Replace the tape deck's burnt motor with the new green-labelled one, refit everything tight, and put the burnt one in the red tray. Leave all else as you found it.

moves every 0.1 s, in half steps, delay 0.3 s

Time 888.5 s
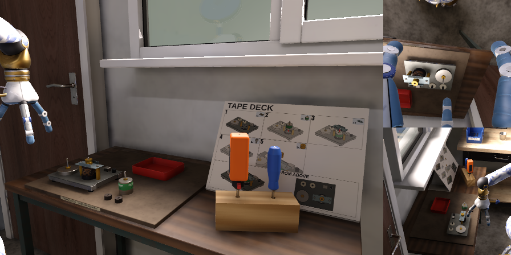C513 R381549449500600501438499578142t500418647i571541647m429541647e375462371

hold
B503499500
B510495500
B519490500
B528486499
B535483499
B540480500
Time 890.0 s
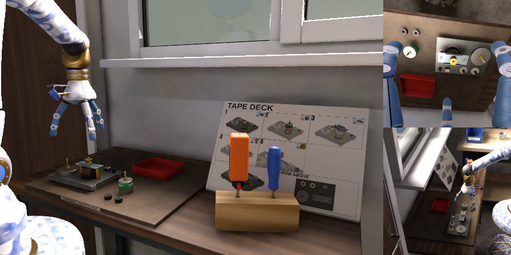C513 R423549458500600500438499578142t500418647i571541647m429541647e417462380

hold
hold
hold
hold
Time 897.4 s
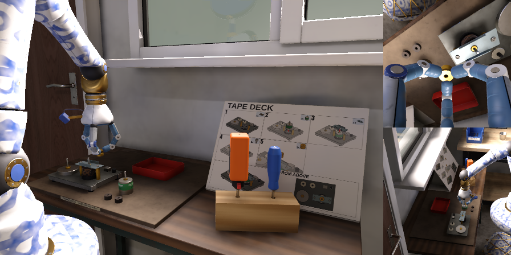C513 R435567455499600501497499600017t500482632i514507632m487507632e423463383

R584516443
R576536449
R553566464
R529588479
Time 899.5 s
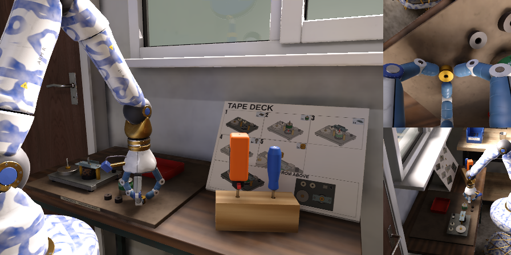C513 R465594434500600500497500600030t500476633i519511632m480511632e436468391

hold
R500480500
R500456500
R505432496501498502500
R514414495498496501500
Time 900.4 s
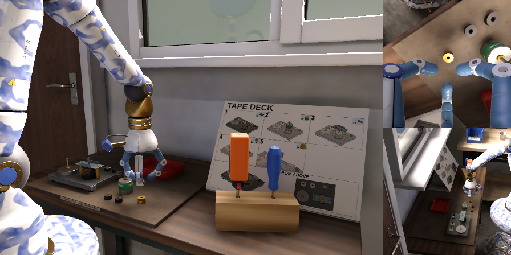C513 R468574433500600501494499600032t500476633i521512632m480511632e430463380

R549408482497486500500
R547408483497486500500
R550410483498484501500
R554414485498484501500
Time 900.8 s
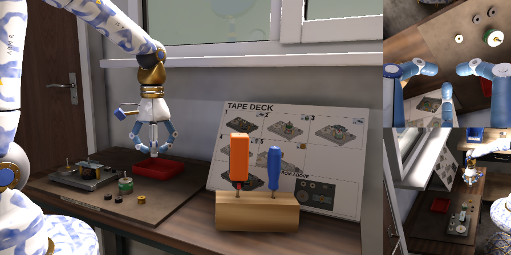C513 R478554430500600501484499599032t500476633i521512632m480511632e427461373

R567428493499482498500
R582442499499480498500
R590466508498478501500
R588488515500478500500
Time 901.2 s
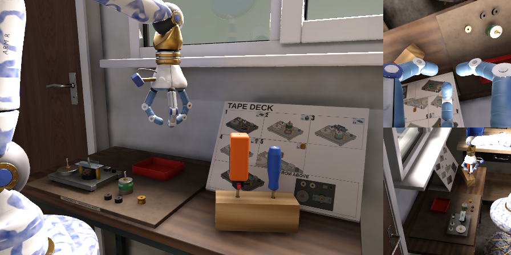C513 R490535427500600501472499596032t500476633i521512632m480511632e429462373

R569500513499484498500e545522544
R547502510499490498500
R522502506502494499500
hold
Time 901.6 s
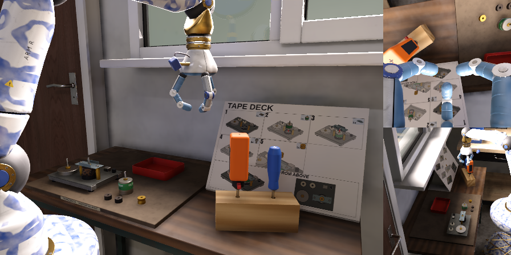C513 R508531429499600500458500591032t500476633i521512632m480511632e441466383

hold
hold
hold
Rt500493506i506504506m494504506
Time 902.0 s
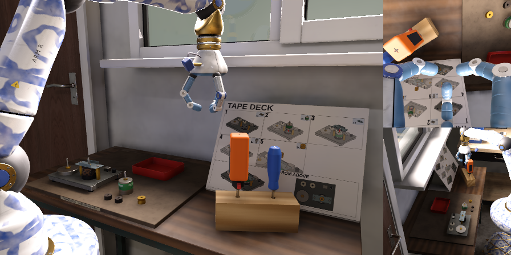C513 R511531430500600500456500590032t500476633i521512632m480511632e443467385

Rt500477514i521513515m478513515
Rt500457515i535520515m465520515
Rt500453509i540523509m460523509
Rt500468501
Rt500481497i519511497m481511497
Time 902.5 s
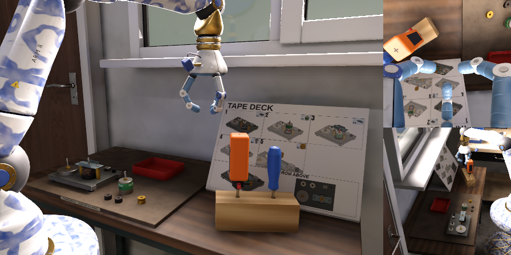C513 R511531430500600500456500590059t500462643i532519643m468519643e443467385

Ri509505498m491505498
Rt500496499
hold
hold
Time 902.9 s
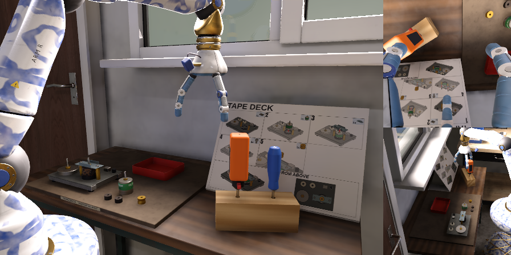C513 R511531430500600500456500590142t500420647i568539648m432539648e443467385

hold
R502500496
R506500481500494500500
R512500459500488500500
R519502431500480500500
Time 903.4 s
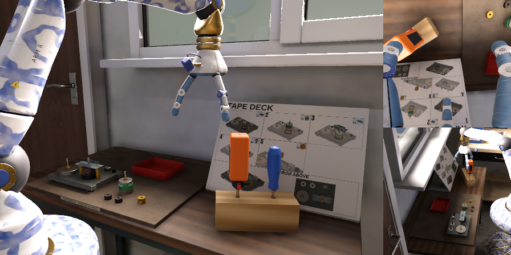C513 R511531430500600500456500590142t500418647i571541647m429541647e443467385

R526502411500474500500
R529502401500472500500
R528504397500470500500
R528502397499470498500
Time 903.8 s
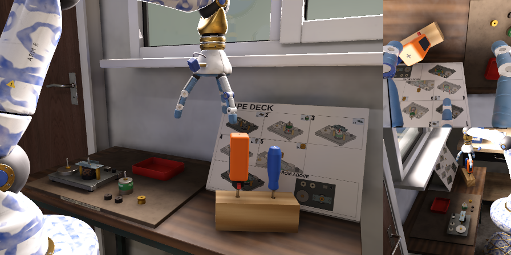C513 R515532419500600500445500584142t500418647i571541647m429541647e442466379

R528504397497472500500
R528512400498472501500
R528526410500474500500
R519560441499482498500
